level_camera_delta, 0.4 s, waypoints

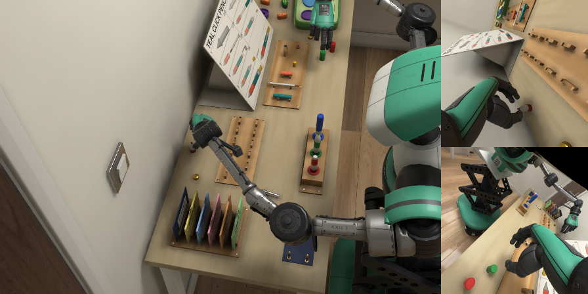R 282 1187 1379, -1 100 -2, -10 -2 -100, 36, tips 15 21 124, 24 72 125, 7 72 125, -10 41 66, -21 39 59. L -145 1236 1007, -46 87 15, -31 0 -95, 25, tips 15 -27 124, 24 -67 125, 6 -66 125, -10 -41 66, -21 -39 60. Base. Camera 1298, -5 78 62, 100 6 0

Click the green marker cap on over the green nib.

R506547531502502499499t500501500i500499500m500499500r500500499l500500500 L500499500500500500499t500500500i500500500m500500500r500500500l500500500 B500500500
